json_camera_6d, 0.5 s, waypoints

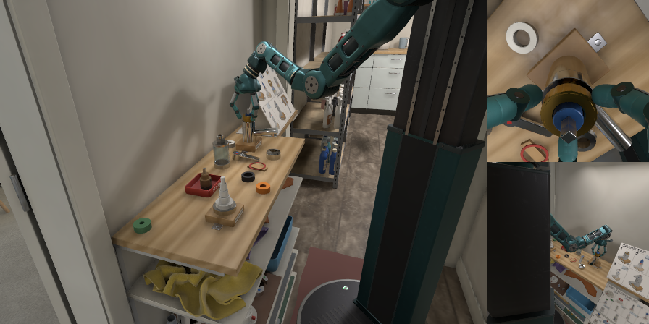R 20 -183 1195, 3 90 43, 100 -1 -6, 50, tips 0 -34 152, 28 16 153, -29 17 153. Base. Camera 1381, -3 -90 -43
{"arm": {"position": [0.020, -0.183, 1.195], "rotation": [0.047, -0.435, 0.899, 0.998, -0.011, -0.057], "gripper": 0.050, "thumb": [0.000, -0.034, 0.152], "index": [0.028, 0.016, 0.153], "middle": [-0.029, 0.017, 0.153]}, "base": [0.000, 0.000, 0.000]}

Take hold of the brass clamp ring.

{"arm": {"position": [0.020, -0.184, 1.195], "rotation": [-0.830, -0.217, 0.514, 0.557, -0.371, 0.743], "gripper": 0.050, "thumb": [0.000, -0.033, 0.152], "index": [0.029, 0.016, 0.152], "middle": [-0.030, 0.017, 0.153]}, "base": [0.000, 0.000, -0.001]}
